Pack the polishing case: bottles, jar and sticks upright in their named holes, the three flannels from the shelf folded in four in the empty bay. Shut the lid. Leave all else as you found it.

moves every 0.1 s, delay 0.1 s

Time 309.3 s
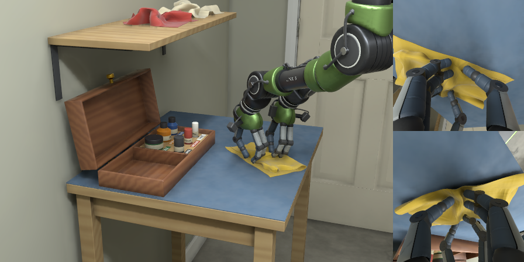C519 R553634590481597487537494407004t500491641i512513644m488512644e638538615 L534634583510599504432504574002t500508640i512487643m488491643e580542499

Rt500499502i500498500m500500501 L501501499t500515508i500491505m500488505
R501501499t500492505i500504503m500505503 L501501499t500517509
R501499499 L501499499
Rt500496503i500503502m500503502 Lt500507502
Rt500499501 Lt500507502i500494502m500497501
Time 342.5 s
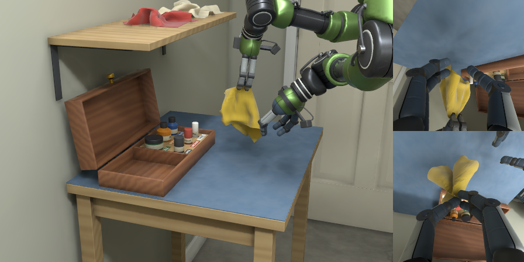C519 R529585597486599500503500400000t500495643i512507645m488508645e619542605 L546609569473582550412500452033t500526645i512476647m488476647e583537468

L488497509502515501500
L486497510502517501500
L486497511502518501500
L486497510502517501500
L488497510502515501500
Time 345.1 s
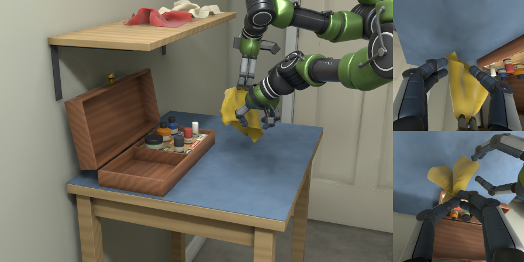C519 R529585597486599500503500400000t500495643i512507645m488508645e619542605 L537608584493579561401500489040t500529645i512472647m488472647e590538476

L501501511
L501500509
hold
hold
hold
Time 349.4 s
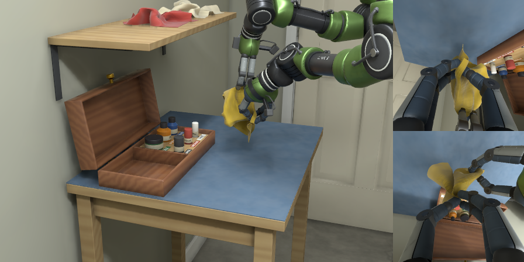C519 R528585600485599493508494400000t500495643i512507645m488508645e621542605 L536603585493581558401501487000t500509646i512495647m488496648e589539477

R499502509494495502500 L498481494496497500500
R498502509494495502500 L498481494496497500500
R498501509494495502500 L498482494496497500500
R498501509494496502500 L498482494496497499500
R499501508495496501500 L498483495496498499500
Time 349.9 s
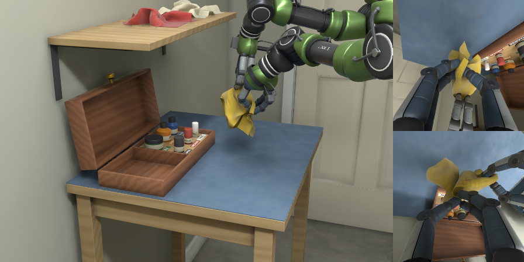C519 R527586604484597483515485402000t500495643i512507645m488508645e623541604 L535596583491585553402500482000t500509646i512495647m488496648e589539477

R499501507495496501500 L498484495497498500500
R499501506496497501500 L499486496497498500500i500514493
R500501505497497501500 L500489497
L500494498
L500497498
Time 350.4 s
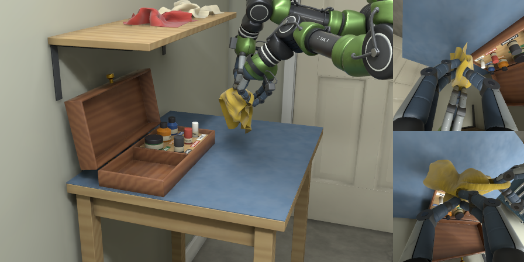C519 R526587606484596476520479404000t500495642i512508646m488508645e624541604 L534590581490586549402500480000t500508646i512496647m488495648e589539477

Rt500509495i500490495m500491496
Rt500512494i500487494m500489495
Rt500514492i500485493m500487494
Rt500517491i500483492m500485493
Rt500520488i500480490m500482491
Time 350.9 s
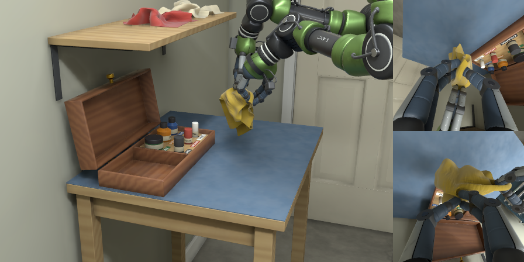C519 R526587606484596476520479404000t500495642i512508646m488508645e624541604 L534590581490587549402500480000t500508646i512496647m488495648e589539477

hold
hold
hold
hold
hold
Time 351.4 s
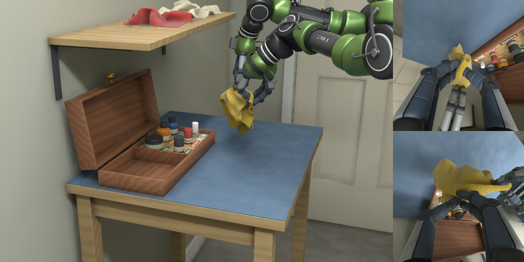C519 R526587606484596476520479404000t500496642i512508646m488508645e624541604 L534590581490587549402500480000t500508646i512496647m488495648e589539477

hold
hold
hold
hold
hold
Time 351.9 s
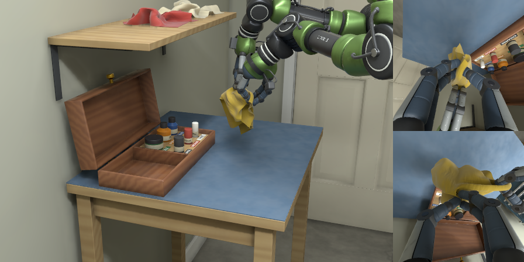C519 R526587606484596476520479404000t500496642i512508646m488508645e624541604 L534590581490587549402500480000t500508646i512496647m488495648e589539477

hold
hold
hold
hold
hold
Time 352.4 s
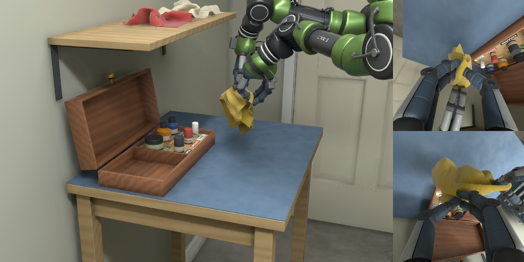C519 R526587606484596476520479404000t500496642i512508646m488508645e624541604 L534590581490587549402500480000t500508646i512496647m488495648e589539477

hold
hold
hold
hold
hold
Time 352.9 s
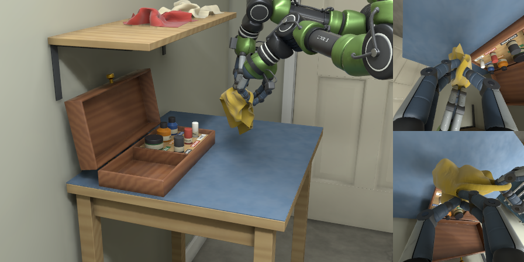C519 R526587606484596476520479404000t500496642i512508646m488508645e624541604 L534590581490587549402500480000t500508646i512496647m488495648e589539477

hold
hold
hold
hold
hold
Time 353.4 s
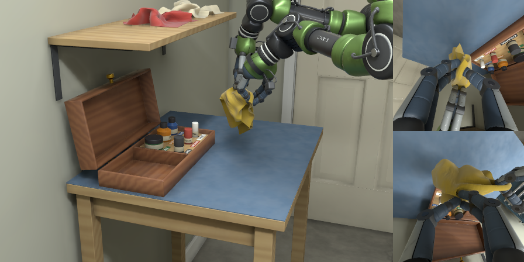C519 R526587606484596476520479404000t500496642i512508646m488508645e624541604 L534590581490587549402500480000t500508646i512496647m488495648e589539477

hold
hold
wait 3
R501504499 L502504499
R502509499 L502509499
R503515497 L503515498
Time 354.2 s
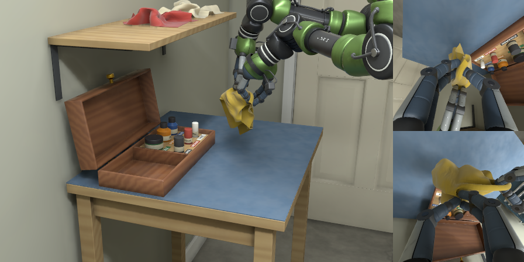C519 R526588606484596476520479404000t500496642i512508646m488508645e625541604 L534591581490587549402500480000t500508646i512496647m488495648e589539477

R504518495 L504517496
R505517490 L506517491
R507515486t500517490i500483491m500483492 L507514486
R508512483t500512494i500487494m500488495 L507511482
R508509481t500511494i500488494m500489495 L508509480
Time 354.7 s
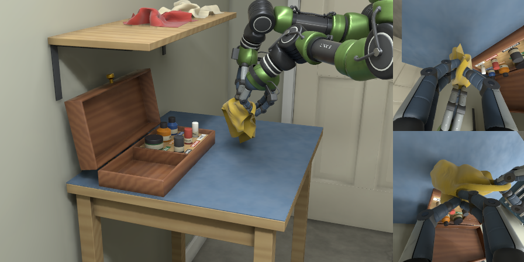C519 R528595601484596476520480404000t500496642i512508646m488508645e627541605 L536598577490587549402500480000t500508646i512496647m488495648e590538474

R508507480t500514493i500486494m500487494 L508507480
R508507480t500516491i500484492m500484493 L508507480
R508508480t500519489i500482491m500482492 L508508480
R509509481t500520488i500481490m500481491 L508509481
R510510482 L509510483
